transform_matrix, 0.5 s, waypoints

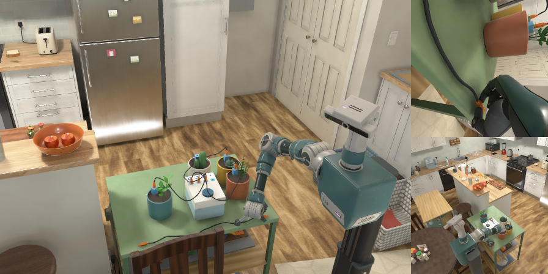R 153 -382 5, -60 7 -80, -11 -99 0, 1, tips 18 35 106, 18 58 107, 7 43 66, -10 40 59, -22 40 53. Base. Camera 953 841 1374, -31 -79 -54, -93 36 2
matrix: 0.793 -0.114 -0.599 0.153 -0.089 -0.994 0.070 -0.382 -0.603 -0.002 -0.798 0.005; gripper: 0.001; thumb: 0.018 0.035 0.106; index: 0.018 0.058 0.107; middle: 0.007 0.043 0.066; ring: -0.010 0.040 0.059; little: -0.022 0.040 0.053
base: 0.000 0.000 0.000

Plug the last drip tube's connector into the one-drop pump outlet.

matrix: 0.793 -0.114 -0.598 0.154 -0.089 -0.994 0.071 -0.381 -0.602 -0.003 -0.798 0.055; gripper: 0.000; thumb: 0.018 0.037 0.105; index: 0.018 0.055 0.106; middle: 0.007 0.044 0.063; ring: -0.010 0.043 0.057; little: -0.021 0.041 0.052
